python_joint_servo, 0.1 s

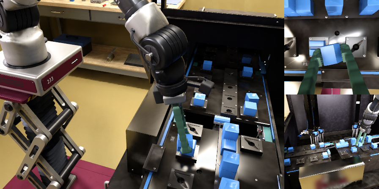R joints 22 49 4 83 9 34 -38, 678 -195 263, 26 4 -96, 19 -98 1, 36. Torso joints 331. Camera 713 -659 706, -26 79 -55, 95 31 0
arm.servo_j([0.389, 0.857, 0.068, 1.448, 0.154, 0.594, -0.663])
arm.gripper.move(0.036)
torso.move(0.331)

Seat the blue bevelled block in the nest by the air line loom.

arm.servo_j([0.275, 0.821, 0.033, 1.520, 0.157, 0.544, -0.547])
arm.gripper.move(0.026)
